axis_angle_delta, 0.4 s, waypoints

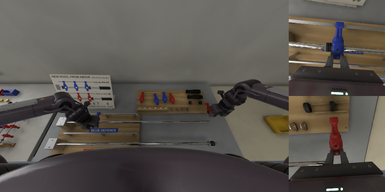R 391 -464 80, -4 0 -100, 4 -100 0, 19. L 318 315 80, 0 -1 -100, 0 -100 1, 19. Base. Head 0 56. Camera 126 0 712, 56 0 -83, 0 -100 0

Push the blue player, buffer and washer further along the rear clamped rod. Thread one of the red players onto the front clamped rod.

right position: -12.1 -1.7 0.0; rotation: -0.02 -0.05 -1.00 1.5; gripper: 1.1
left position: 0.0 8.9 0.1; rotation: 0.99 -0.15 -0.07 0.3; gripper: 1.3
base: 0.0 0.0 0.0
head: 0.1 -0.1
